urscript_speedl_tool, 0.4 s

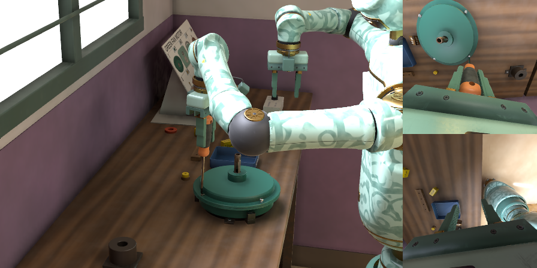R 251 610 1856, 0 100 0, 100 0 -4, 52. L 17 599 1468, -2 100 -2, -49 -2 -87, 31. Base. Camera 801, 0 37 93, 100 -1 0

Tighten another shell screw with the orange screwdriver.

speedl(in_tool([0.000, 0.000, 0.000, 0.00, 0.00, 0.00]), a=5) # right
rq_move(134) # right
speedl(in_tool([-0.001, 0.001, 0.000, -0.02, 0.00, 0.36]), a=5) # left
rq_move(203) # left
set_base([0.000, 0.000, 0.000])
